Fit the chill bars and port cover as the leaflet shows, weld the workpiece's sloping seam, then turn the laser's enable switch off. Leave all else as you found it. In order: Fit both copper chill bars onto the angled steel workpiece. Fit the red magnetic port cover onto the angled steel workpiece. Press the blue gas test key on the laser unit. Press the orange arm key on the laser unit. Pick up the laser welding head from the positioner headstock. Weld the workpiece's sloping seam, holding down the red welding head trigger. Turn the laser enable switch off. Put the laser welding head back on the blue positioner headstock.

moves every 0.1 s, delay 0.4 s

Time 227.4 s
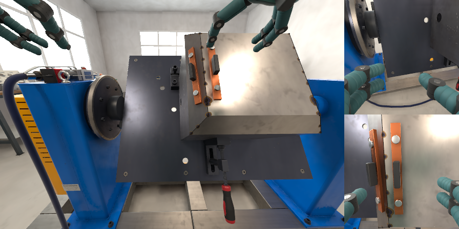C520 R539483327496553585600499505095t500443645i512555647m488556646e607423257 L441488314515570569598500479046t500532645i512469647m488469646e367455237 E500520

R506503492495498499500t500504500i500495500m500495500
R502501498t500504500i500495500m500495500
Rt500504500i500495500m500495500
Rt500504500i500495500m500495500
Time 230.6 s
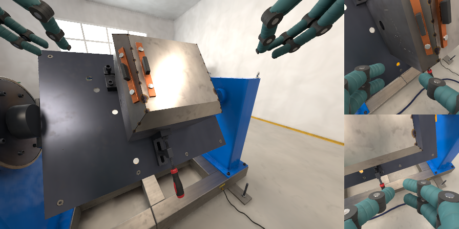C520 R548488313487571570598500518009t500483645i512509647m488509647e621426242 L441488314515571569598500479046t500532645i512469647m488469646e367455237 E500520

Rt500504500 B494519429
Rt500504500 B494518434
Rt500504500 B494516439
Rt500501499i500498499m500498499 B495514445
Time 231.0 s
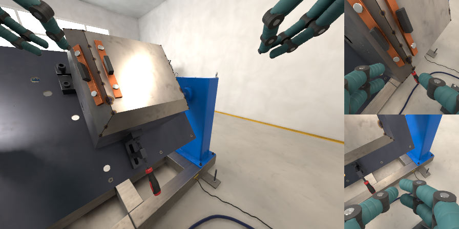C520 R548488313487571570598500518000t500487645i512505647m488505647e621426242 L441488314515571569598500479046t500532645i512469647m488469646e367455237 E500520

Rt500508496i500492497m500492497 B496512452
Rt500516491i500486493m500486493 B496510460
Rt500519489i500484492m500484492 B497508469
Rt500512494i500491495m500491495 B498506478
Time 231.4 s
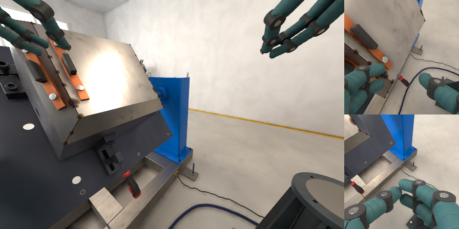C520 R548488313488571570598500518000t500492645i512504647m488504647e621426242 L441488314515571569598500479046t500532645i512469647m488469646e367455237 E500520

Rt500505498i500496498m500496498 B499504487
Rt500498501i500502501m500502501 B499501494
B499500494
Rt500499500 B498499488
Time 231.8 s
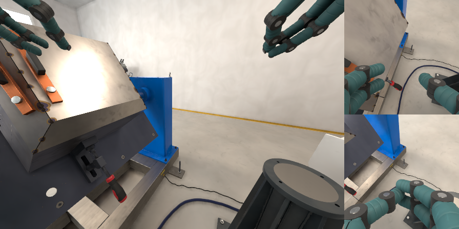C520 R548488313488571570598500518000t500496643i512500645m488500645e621426242 L441488314515571569598500479046t500532645i512469647m488469646e367455237 E500520

B496498480
B494498472
B492498464
B491497456
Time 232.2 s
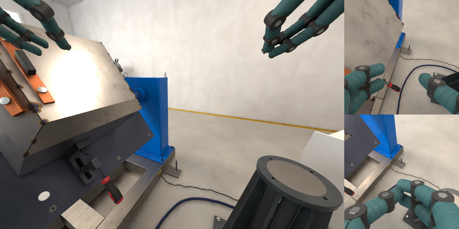C520 R548488313488571570598500517000t500494644i512502646m488502646e621426242 L441488314515571569598500479046t500532645i512469647m488469646e367455237 E500520

B490496450
R501500500t500501500i500499499m500499499 B489496444
B488496438
B486495432
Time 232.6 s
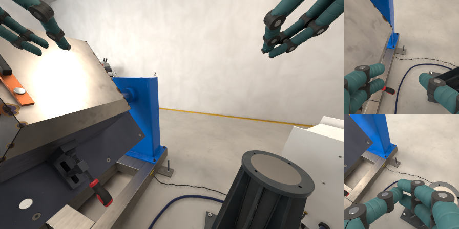C520 R548488313488571570598500517000t500493644i512502646m488502646e621426242 L441488314515571569598500479046t500532645i512469647m488469646e367455237 E500520

Ri500499500m500499500 B485495428
B485495425
B484495422
B484495419
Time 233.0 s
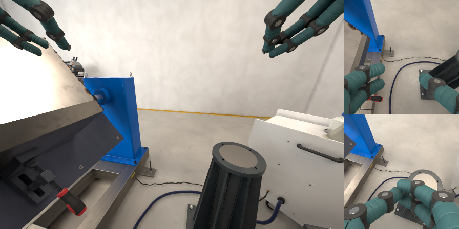C520 R549488313488571570598500517000t500494644i512502646m488502646e621426242 L441488314515571569598500479046t500532645i512469647m488469646e367455237 E500520

B484495418
B483495418
B483495418
B484495419
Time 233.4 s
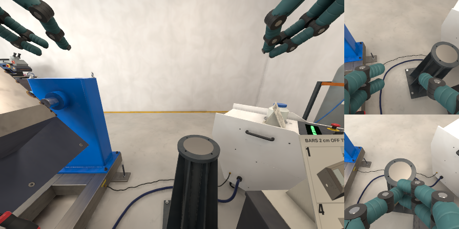C520 R549488313487571570598500518000t500494644i512502646m488502646e621426242 L441488314515571569598500479046t500532645i512469647m488469646e367455237 E500520

B484495421
B485495424
B486495427
B486495431
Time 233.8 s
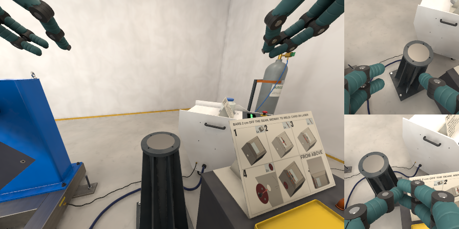C520 R549488313487571570598500518000t500494644i512502646m488502646e621426242 L441488314515571569598500479046t500532645i512469647m488469646e367455237 E500520

B487495436
B488496442
B490496449
B491497455
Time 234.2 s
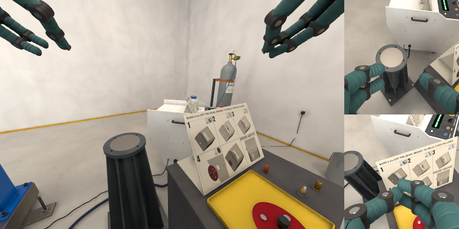C520 R549488313487571570598500518000t500494644i512502646m488502646e621426242 L441488314515571569598500479046t500532645i512469647m488469646e367455237 E500520

B492497462
B494498469
B496498477
B497499485
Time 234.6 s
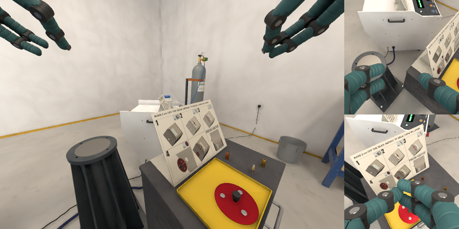C520 R548487313487571570598500518000t500494644i512502646m488502646e621426242 L441488314515571569598500479046t500532645i512469647m488469646e367455237 E500520

hold
hold
hold
hold
